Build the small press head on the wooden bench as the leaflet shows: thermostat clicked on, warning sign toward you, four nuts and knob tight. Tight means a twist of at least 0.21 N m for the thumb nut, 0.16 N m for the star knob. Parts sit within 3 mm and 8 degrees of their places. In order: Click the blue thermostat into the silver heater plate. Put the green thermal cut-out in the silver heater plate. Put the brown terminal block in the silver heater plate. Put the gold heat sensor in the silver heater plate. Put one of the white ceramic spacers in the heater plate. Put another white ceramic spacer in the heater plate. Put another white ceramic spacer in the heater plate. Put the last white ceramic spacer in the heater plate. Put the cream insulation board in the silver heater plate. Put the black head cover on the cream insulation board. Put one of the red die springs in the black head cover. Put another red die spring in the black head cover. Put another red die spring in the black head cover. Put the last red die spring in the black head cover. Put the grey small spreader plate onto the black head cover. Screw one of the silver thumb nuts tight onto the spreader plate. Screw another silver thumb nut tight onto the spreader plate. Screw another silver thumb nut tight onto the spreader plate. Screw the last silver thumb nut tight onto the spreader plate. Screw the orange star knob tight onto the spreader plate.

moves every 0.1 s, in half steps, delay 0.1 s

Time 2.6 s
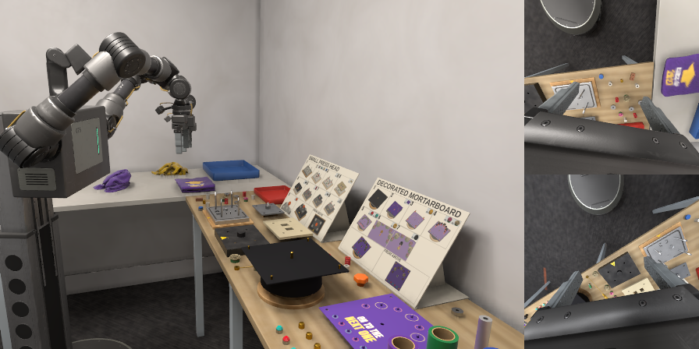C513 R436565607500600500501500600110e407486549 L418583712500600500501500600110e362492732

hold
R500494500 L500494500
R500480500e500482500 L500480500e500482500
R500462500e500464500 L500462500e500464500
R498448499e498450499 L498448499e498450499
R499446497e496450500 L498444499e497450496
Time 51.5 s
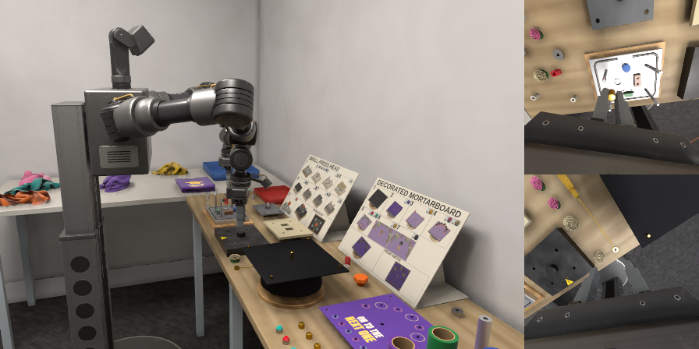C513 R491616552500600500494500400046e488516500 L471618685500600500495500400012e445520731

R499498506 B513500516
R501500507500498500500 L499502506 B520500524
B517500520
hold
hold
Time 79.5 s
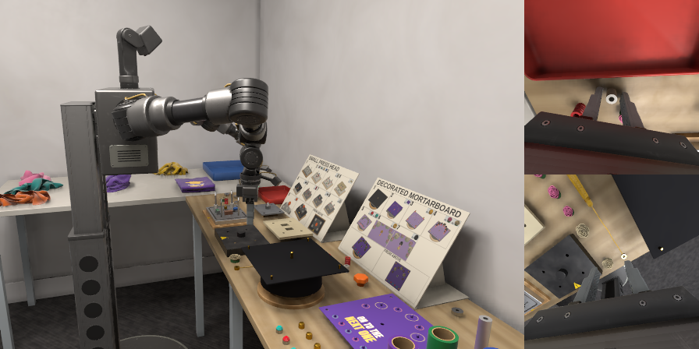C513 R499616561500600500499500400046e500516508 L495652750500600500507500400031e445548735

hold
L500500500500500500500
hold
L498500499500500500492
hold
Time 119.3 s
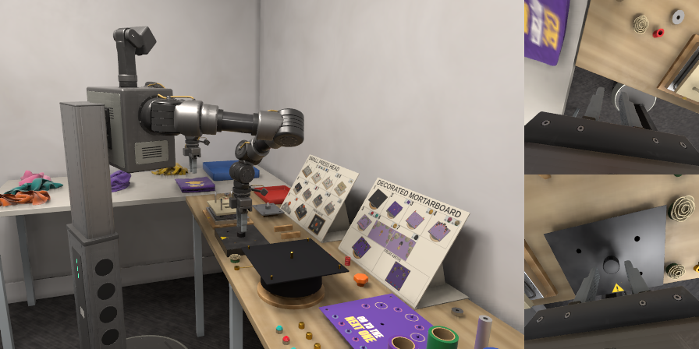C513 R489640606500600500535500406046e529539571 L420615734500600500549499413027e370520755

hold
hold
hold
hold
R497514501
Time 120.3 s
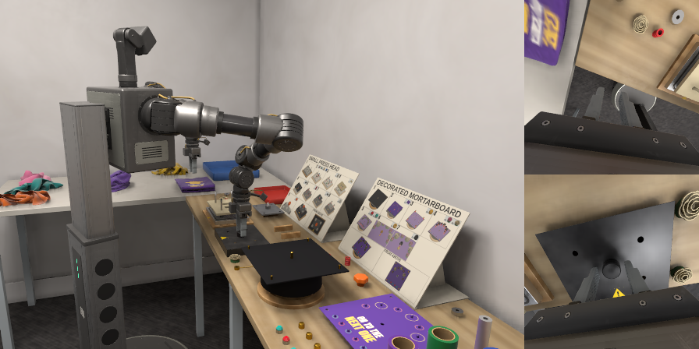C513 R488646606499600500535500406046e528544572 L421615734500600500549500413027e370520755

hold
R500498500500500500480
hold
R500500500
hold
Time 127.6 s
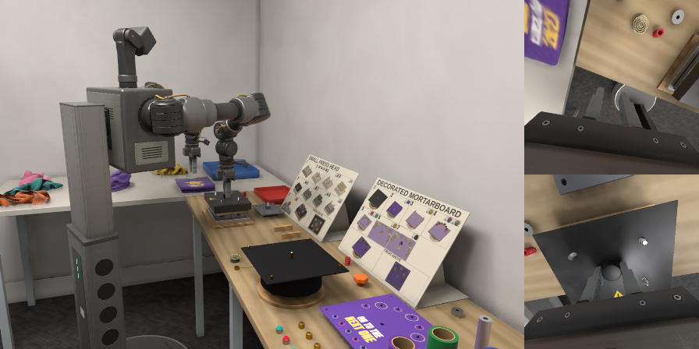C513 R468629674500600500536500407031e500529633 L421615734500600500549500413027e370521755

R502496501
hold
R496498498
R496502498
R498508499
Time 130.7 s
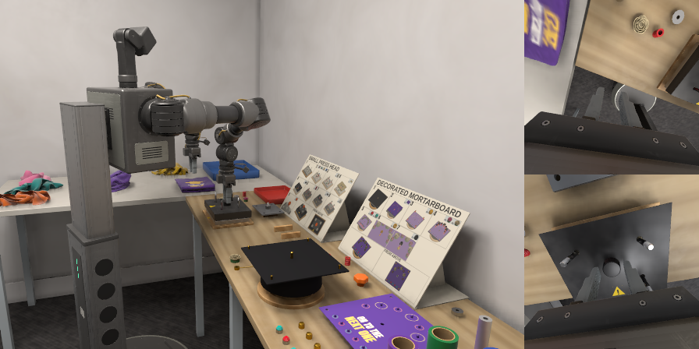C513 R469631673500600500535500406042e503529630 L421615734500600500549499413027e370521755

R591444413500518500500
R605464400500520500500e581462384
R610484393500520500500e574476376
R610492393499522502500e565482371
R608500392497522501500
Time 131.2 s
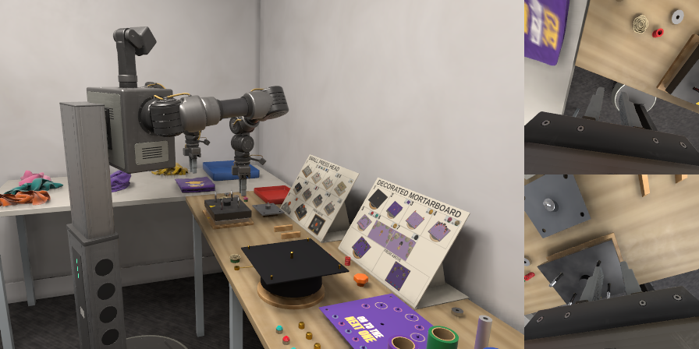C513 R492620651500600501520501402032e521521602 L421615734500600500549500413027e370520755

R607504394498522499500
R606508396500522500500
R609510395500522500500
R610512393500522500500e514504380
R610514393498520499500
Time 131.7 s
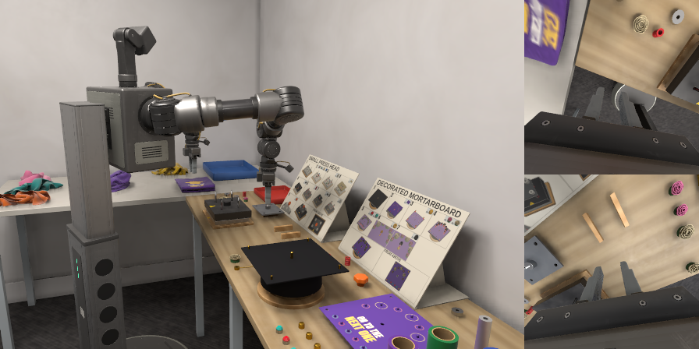C513 R519622625500600501501501400032e529522570 L421615734500600500549500413027e370520755

R608514397498522499500
R608516397500522500500
R606520396500522500500e494528412
R608522392501522498500
R606524396499520497500
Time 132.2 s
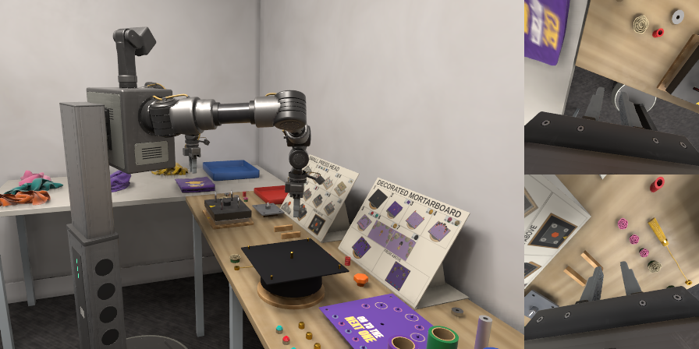C513 R545626599499600500483500401032e528527547 L421615734500600500549500413027e370521755

R607526399499520497500
R606530401498520499500
R605536400500522500500
R599546406501520498500
R588558416499518497500
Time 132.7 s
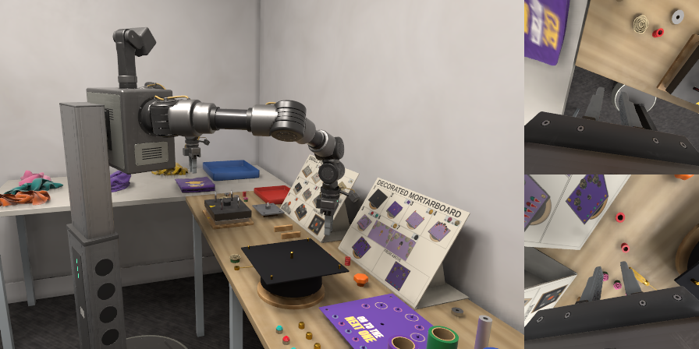C513 R571633573499600501465500406032e527534544 L421615734500600500549500413027e370521755

R559560447499512497500
R530556475
R508536497
hold
hold
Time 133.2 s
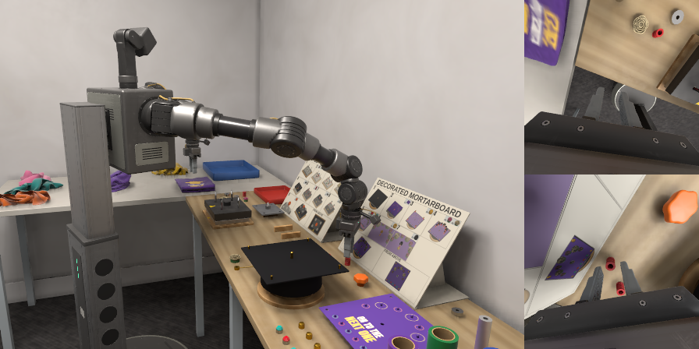C513 R581645563500600500459500409032e528544551 L421615734500600500549500413027e370521755

hold
hold
hold
hold
hold
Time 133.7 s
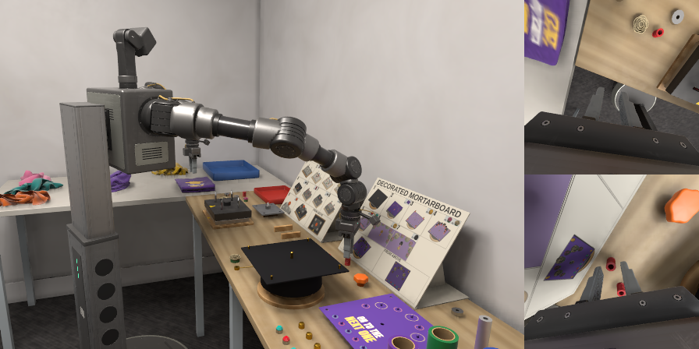C513 R581645564500600500459500409032e528544550 L421615734500600500549500413027e370521755

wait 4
R501500503
hold
R500500500
hold
R498502499
R499514502
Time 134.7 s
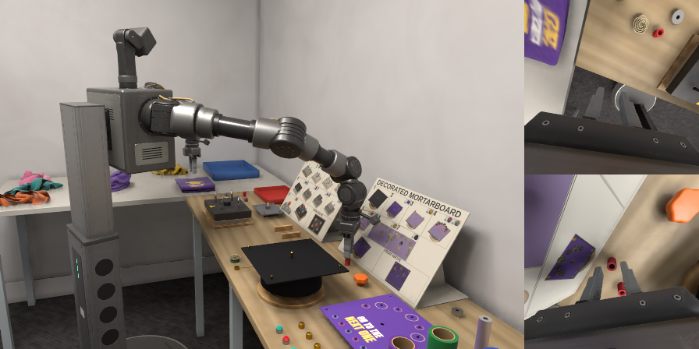C513 R581645564500600500459500409032e528544551 L421615734500600500549500413027e370521755

R501526503
R501532503
R500528500
R500518500
hold
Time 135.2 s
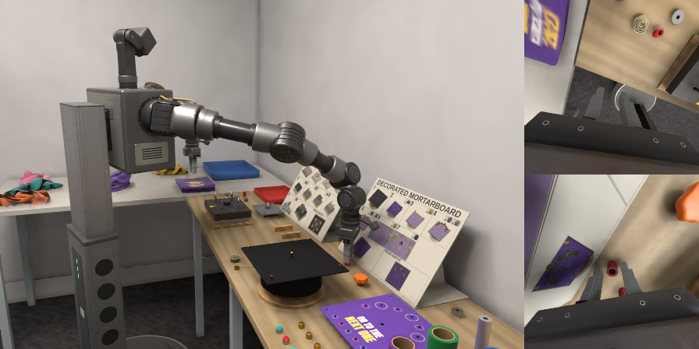C513 R581652564500600500459500409032e527550554 L421615734500600500549500413027e370521755

hold
R500498500500500500480
hold
hold
hold
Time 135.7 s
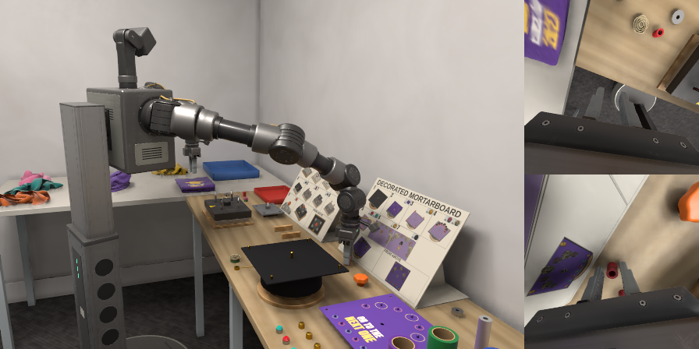C513 R582652564500600500459500409018e527550554 L421615734500600500549500413027e370521755

hold
hold
R498500499500500500493
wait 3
R496474505
R489448513
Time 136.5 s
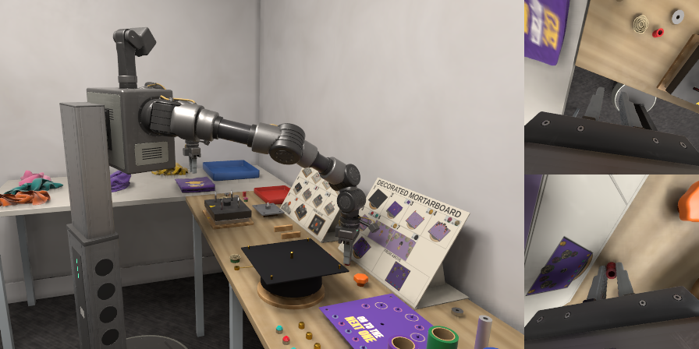C513 R581652564500600500459500409017e527548553 L421615734500600500549500413027e370521755

R470430530
R449432546499500502500
R430440566
R418450582
R408460593
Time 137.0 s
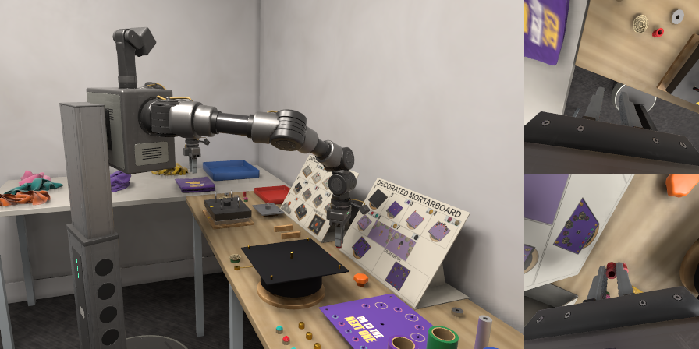C513 R571636575501600500459500409017e527535543 L420615734500600500549500413027e370521755

R401464598
R396466603e507478528
R393468606
R394472604
R393476606
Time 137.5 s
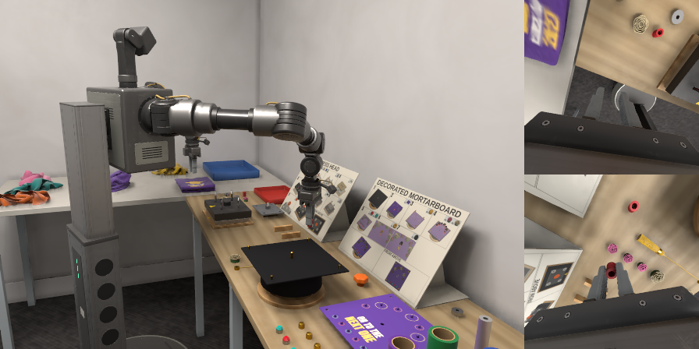C513 R547628599501600500459500409017e528531550 L421615734500600500549500413027e370520755

R392476608e507488586
R396476605
R396476605
R393478606e491474618
R393480606e482470627
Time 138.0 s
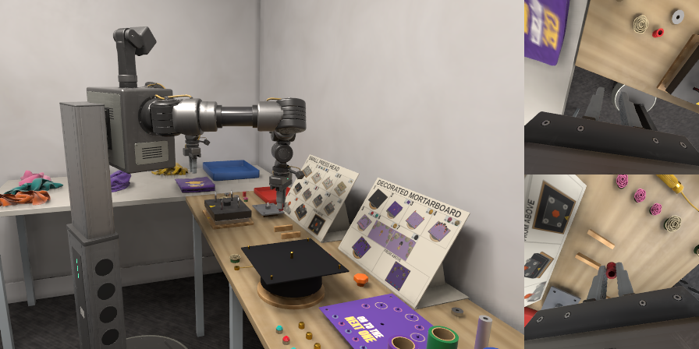C513 R521622625500600500459500409017e529528574 L421615734500600500549500413027e370520755

R393480606e472480631
R394486604e466492624
R396488603e453480628
R404494596e445478622
R412500584e444492606
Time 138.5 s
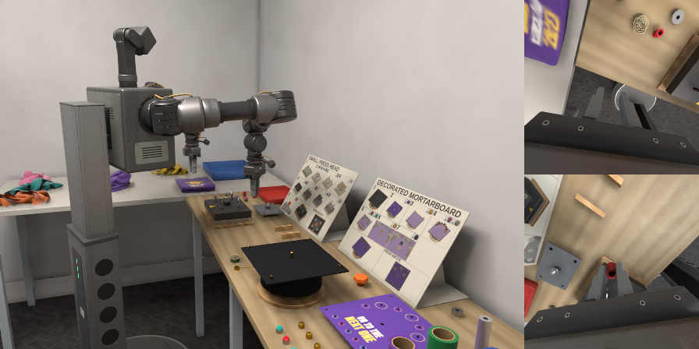C513 R495618651500600500459500409017e519523606 L421615734500600500549500413027e370521755

R432502567
R454506544
R474516525
R488526512
R496522505
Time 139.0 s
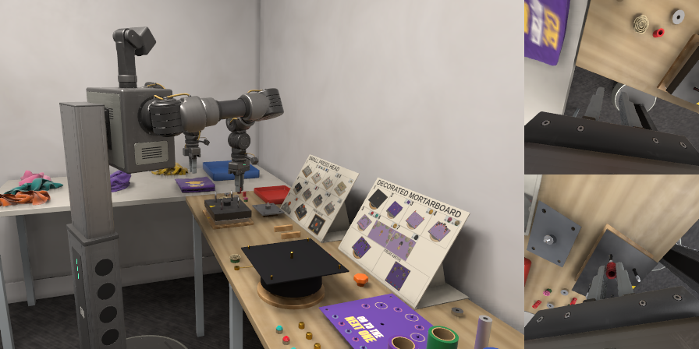C513 R482620664500600500459500409017e512525619 L421615734500600500549500413027e370521755

hold
hold
hold
hold
hold
hold
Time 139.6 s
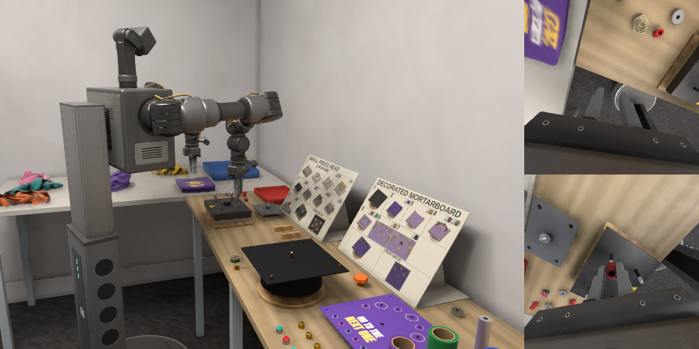C513 R482622665500600500459500409017e512526619 L421615734500600500549500413027e370521755

R500502500
R500504500
R500508500
R501510498
R501512498
R500512500
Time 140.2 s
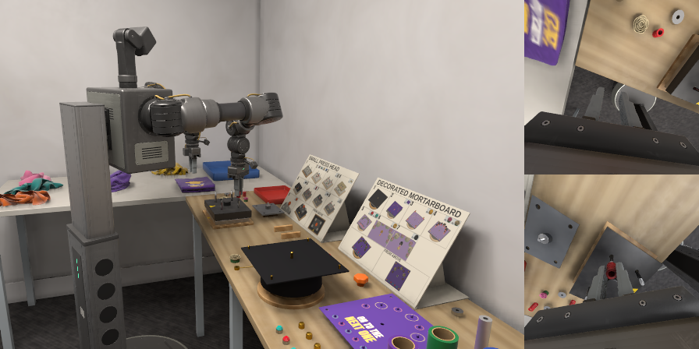C513 R482624665500600500459500409017e512528619 L421615734500600500549500413027e370521755

R500510500
hold
hold
hold
R500524500
R500548500
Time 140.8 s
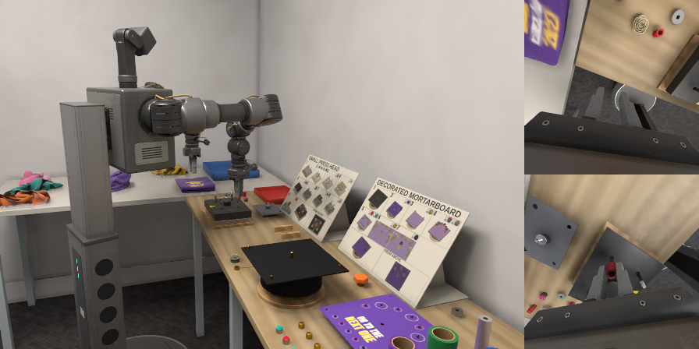C513 R482626665500600500459500409017e512530619 L421615734500600500549500413027e370521755

R498558499
R500544500
R500526500
hold
hold
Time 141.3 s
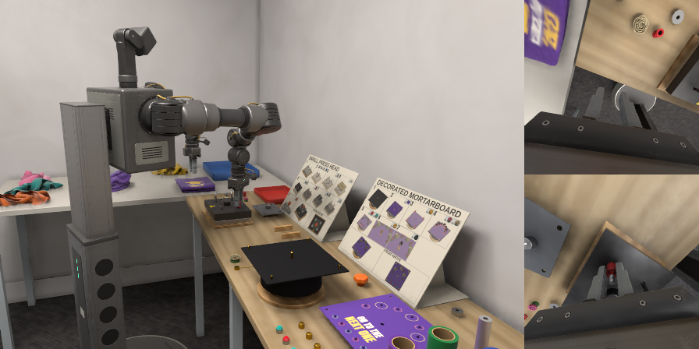C513 R482636665500600500459500409017e511537620 L421615734500600500549500413027e370521755

hold
hold
R500502500500500500514
R500502500500500500511
hold
hold
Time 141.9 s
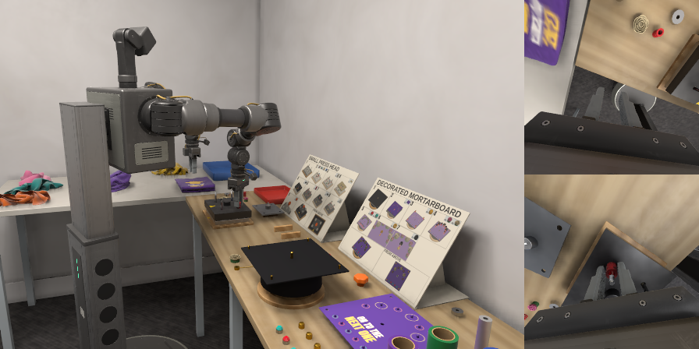C513 R482636665500600500459500409028e511537620 L421615734500600500549500413027e370521755

hold
hold
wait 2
R500470500
R504442495e509452491 Le500498500
R527426471500502500500e527440462
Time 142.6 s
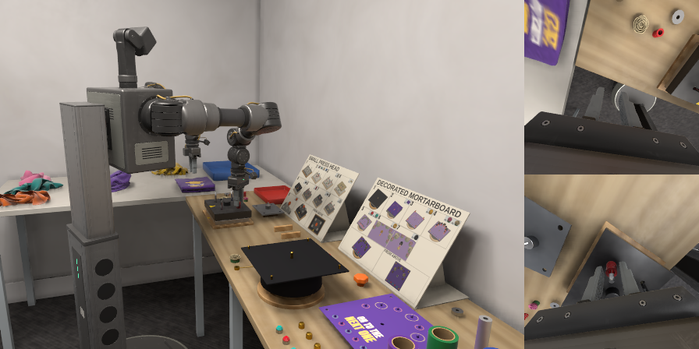C513 R482631665500600500459500409028e511533620 L421615734500600500549500413027e370520755

R553436437500502500504e547442427
R580458408500504500500
R596480391500504500500
R601502384
R602506387500504500500
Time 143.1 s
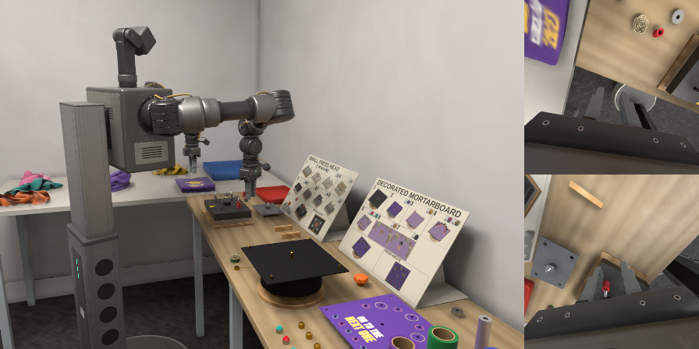C513 R501622643500600500457500410032e524525595 L421615734500600500549500413027e370520755

R599508388500504500500e532494371
R597508387500504500500e522496368
R599510388500504500500e513502373
R600516386e505508380
R602514387500504500500
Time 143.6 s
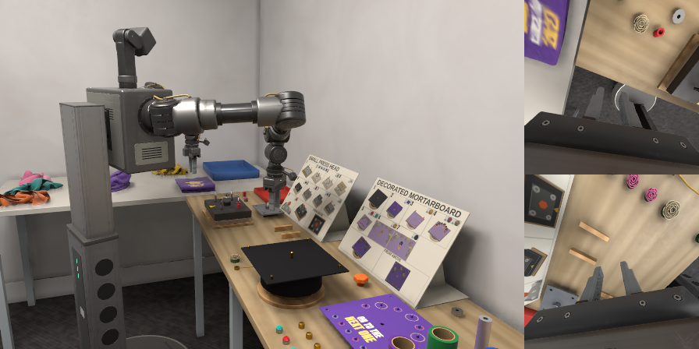C513 R525624615500600501454500411032e529525562 L421615734500600500549500413027e370520755

R599518388498506499500
R597520387
R599522388498504499500
R599528388501504498500
R597534392501504498500
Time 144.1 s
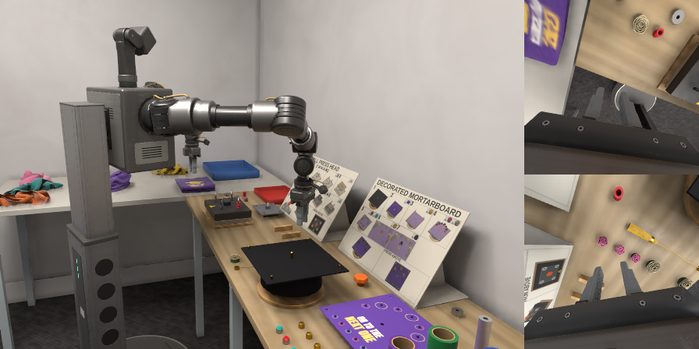C513 R550630588499600500450500413032e526529541 L420615734500600500549500413027e370520755

R588550396500504500500
R579560412498504499500
R554564440
R526554475
R507536495
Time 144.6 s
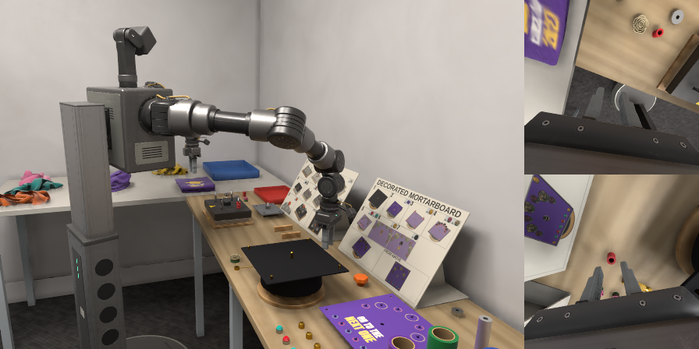C513 R565643569499600500448499414032e526537539 L421615734500600500549500413027e370520755

hold
R498500504501500498500
hold
hold
hold
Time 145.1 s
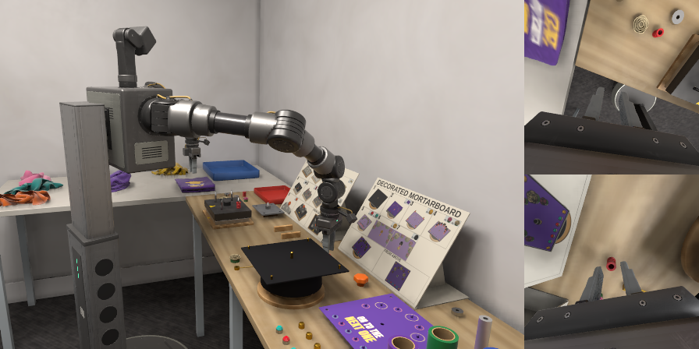C513 R565645569500600500448500414032e526538539 L421615734500600500549500413027e370520755

hold
R499514502
R497528501
R497534501
R500530500
R500518500
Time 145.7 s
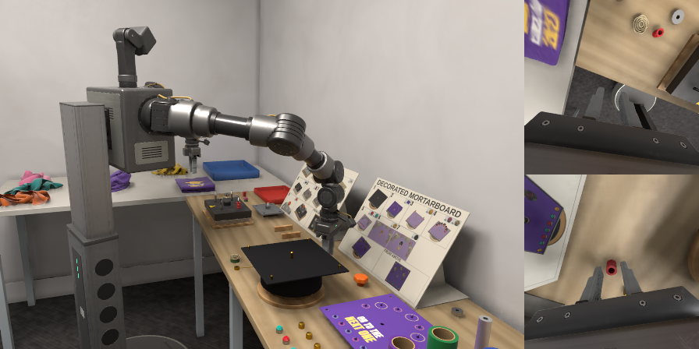C513 R565651569500600500448500414032e526542541 L421615734500600500549500413027e370520755

hold
hold
R498498499500500500480
R500500500
hold
